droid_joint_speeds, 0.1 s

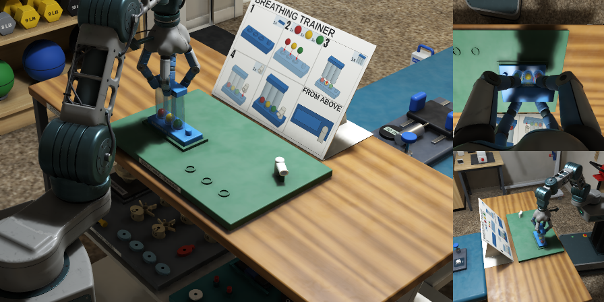R joints -26 -13 31 73 0 75 -14, 560 363 155, 1 1 -100, 60 80 1, 47, tips 0 -33 156, 33 0 157, 0 33 157, -33 0 157. Torso joints 534. Camera -203 -1054 1035, 46 69 -56, 84 -54 2

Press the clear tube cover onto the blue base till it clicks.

[0.01, -0.01, 0.02, 0.05, 0.00, -0.07, 0.00, 0.80, 0.000, 0.000, 0.000, 0.000, 0.000, 0.000, 0.000, 0.000, 0.000, 0.000, 0.000, 0.000, -0.001]
